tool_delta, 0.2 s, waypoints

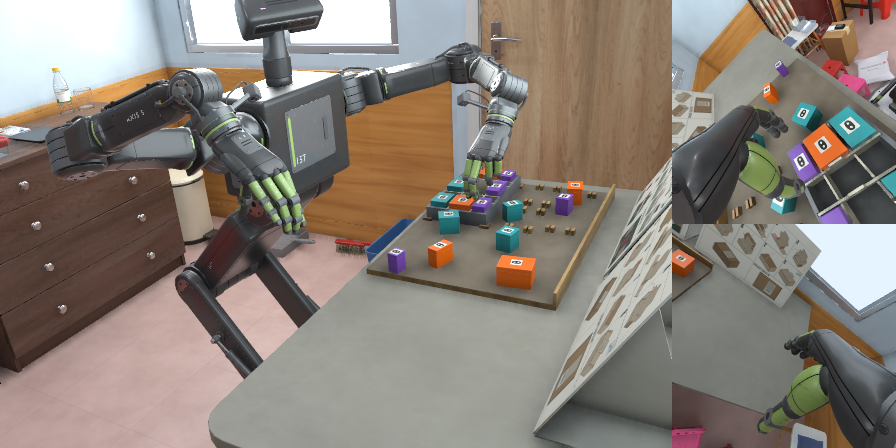R -144 407 963, 0 100 0, 80 0 -60, 96, tips 15 -12 123, 21 106 124, 4 106 125, -13 107 122, -28 104 102. L 269 561 1380, -1 100 0, 60 0 80, 70, tips 15 -4 125, 24 -90 125, 6 -90 125, -10 -40 63, -22 -38 57. Camera 658, -4 41 91, 100 10 0

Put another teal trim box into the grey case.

R500500500500500500500 L455458501500499504499t500499500i500500500m500500500r500500501l501500502
